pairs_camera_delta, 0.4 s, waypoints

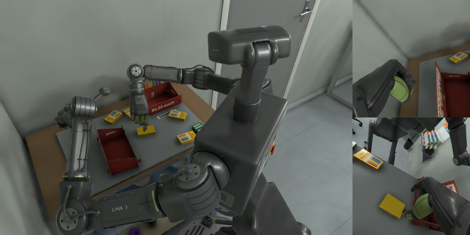R -146 24 1176, -9 76 65, 28 64 -71, 38, tips 15 10 125, 15 83 125, 6 43 75, -10 40 66, -21 39 60. L -352 33 968, -4 61 79, 81 48 -33, 0, tips 21 -44 80, 17 -47 124, 6 -44 74, -10 -40 66, -22 -38 60. Base. Camera 902, 0 -74 -67

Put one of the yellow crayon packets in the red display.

R: position x=+9 y=-12 z=+21 rotation rx=+0.0 ry=+0.6 rz=+0.5 grip=+1 thumb thumb_x=+0 thumb_y=+0 thumb_z=+0 index index_x=+0 index_y=+0 index_z=+0 middle middle_x=-1 middle_y=+1 middle_z=+0 ring ring_x=+0 ring_y=+0 ring_z=+0 little little_x=+0 little_y=+0 little_z=+0 | L: position x=+0 y=+0 z=+0 thumb thumb_x=+0 thumb_y=+0 thumb_z=+0 index index_x=+0 index_y=-1 index_z=+1 middle middle_x=+0 middle_y=+0 middle_z=+0 ring ring_x=+0 ring_y=+1 ring_z=+1 little little_x=+0 little_y=+0 little_z=+0 | base forward=+0 left=+0 turn_left=+0.0
